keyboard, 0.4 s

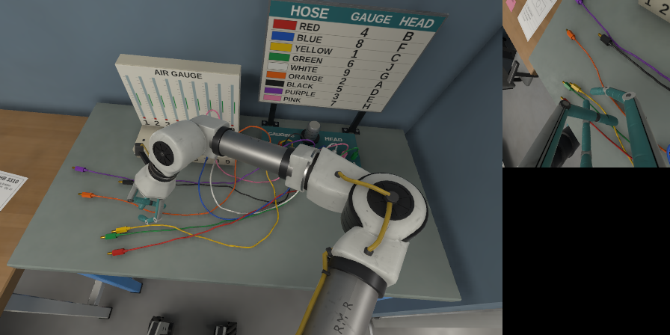R -257 630 254, -49 87 -10, 85 50 16, 44, tips 0 53 154, 14 8 200, -14 8 199. Base. Camera 692, 5 84 54, 100 -6 0

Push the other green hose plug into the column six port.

> a2 f4 s2
